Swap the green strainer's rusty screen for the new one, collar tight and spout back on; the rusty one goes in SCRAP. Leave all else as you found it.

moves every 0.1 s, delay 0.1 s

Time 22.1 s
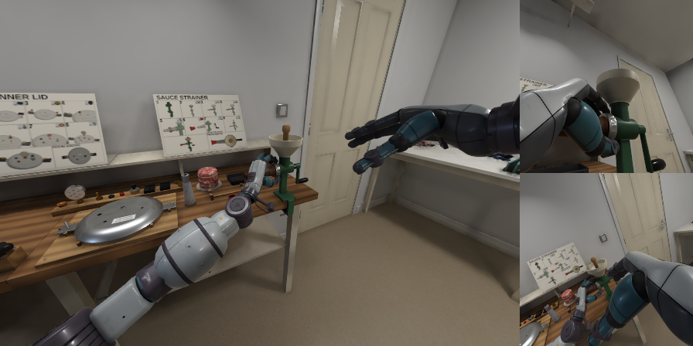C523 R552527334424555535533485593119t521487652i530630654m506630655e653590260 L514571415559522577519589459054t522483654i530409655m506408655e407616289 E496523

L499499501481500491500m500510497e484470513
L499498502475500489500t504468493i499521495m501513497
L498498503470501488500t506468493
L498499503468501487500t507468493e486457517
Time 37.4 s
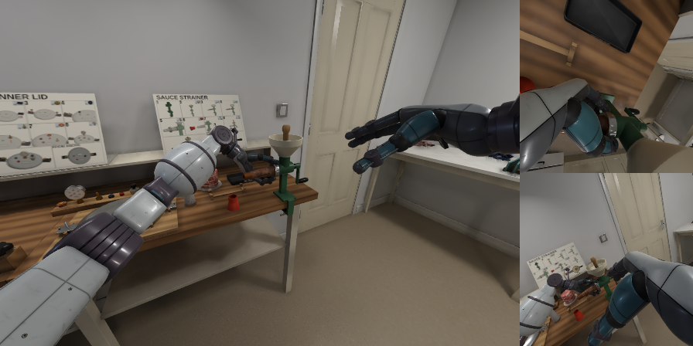C523 R552526334425555535533485593119t521487652i530630654m506630655e653590260 L512571417599508493507402483052t522481653i531408654m505409654e420574314 E496523

L499504501489500496500
L500503501495500498500
hold
L499502501500500501500
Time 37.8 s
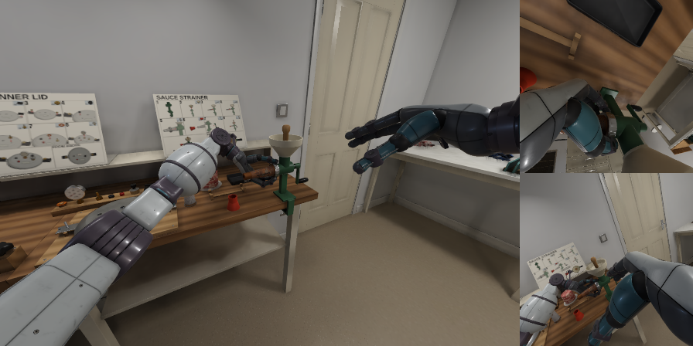C523 R552526334424555535533485593119t521487652i530630654m506630655e653590260 L512572417600502492502400493052t521481653i531408654m505409654e423573314 E496523

Li498512498m501505499
Lt501485498i499509498m501504499
Lt500495500i500503500m500501500
L500502501501500501500t500501500i501500500m499500500
L500502501502500501500i500499500m500499500
L500501500503500502500i500499500
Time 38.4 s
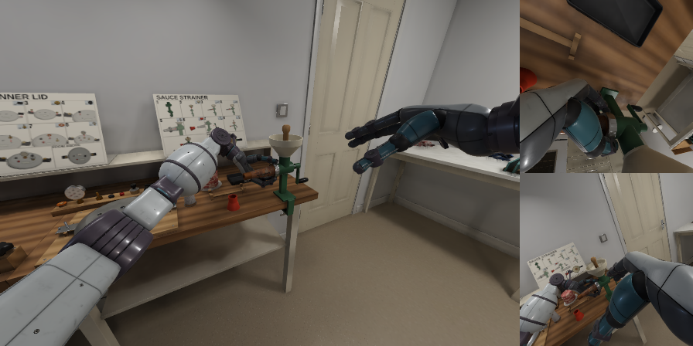C523 R552526334424555535533485593119t521487652i530630654m506630655e653590260 L512572417600503492503400493054t521483653i531408654m505409654e423573314 E496523

L500500500506500503500t500499500i500498500m500498500
L500499500510500505500t500501500i500496500m500496500e488499497
L500498500517499508500t500505500i500492500m500491500
L501496499523500511500t499506500i499491500m500490500
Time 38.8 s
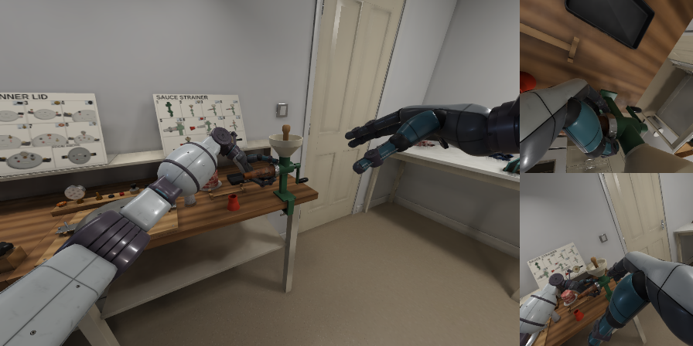C523 R552526334424555535532485593119t521487652i530630654m506630655e653590260 L512572417599510492508402482060t522486653i531405654m505406654e418573313 E496523

L501496498530500514500t499506500i499493500
L501495498535500516500t500501500
L501496497537499516500t500498500e469503488
L501496496537500516500e471502488
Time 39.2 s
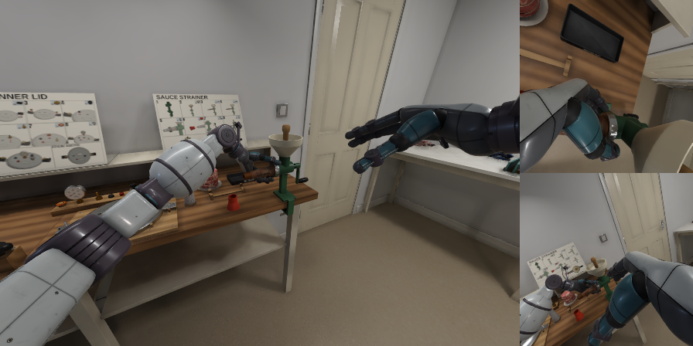C523 R552526334424555535532485593119t521487652i530630654m506630655e653590260 L512571417596529499525418448074t521491653i530397654m505397654e411574311 E496523

L502497496537500516500e474504488
L502498496537500516500
L503499496537499516500
L503499495537499516500
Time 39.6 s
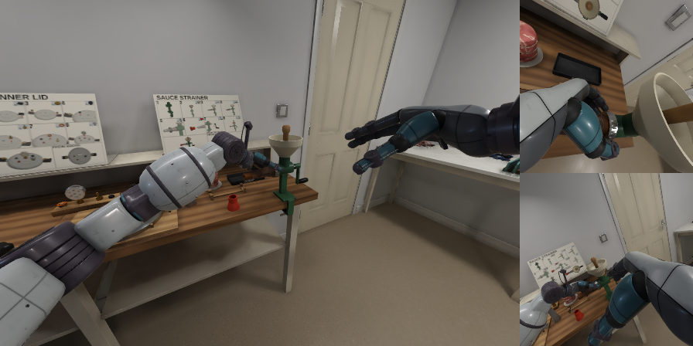C523 R552527334424555535532485593119t521487652i530630654m506630655e653590260 L513571417586547520539463416071t521488653i530397654m505397654e400576306 E496523

L503499495537500516500e490520489
L503500495537500516500e493525488
L502501496537500515500e497532487
L502502496536500515500e502539486
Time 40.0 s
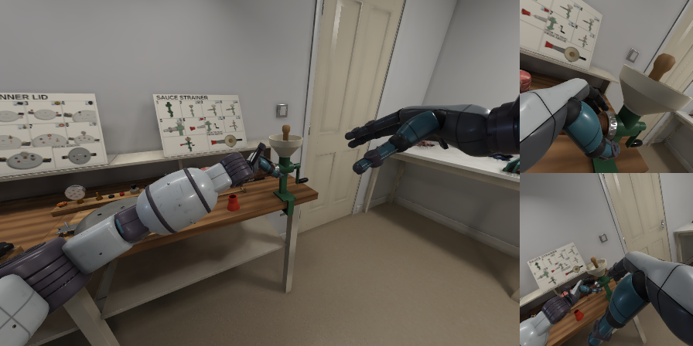C523 R552527334424555535532485593119t521487652i530630654m506630655e653590260 L513571416574550546541521411071t521488653i530397654m505397654e395583302 E496523

L502503497535500514500e506542485
L502502498534500514500
L501503498532500513500
L500503499529499511500e518546482
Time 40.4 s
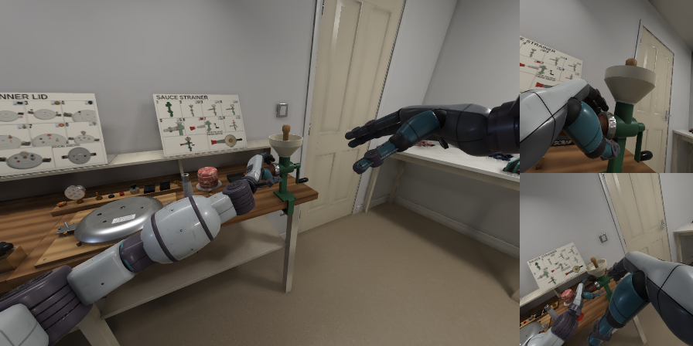C523 R552526334424555535533485593119t521487652i530630654m506630655e653590260 L514571415564537567530568434071t521488653i530397654m505397654e397598296 E496523

L500505500523499509500
L500503500517500506500
L499502501510500503500
hold
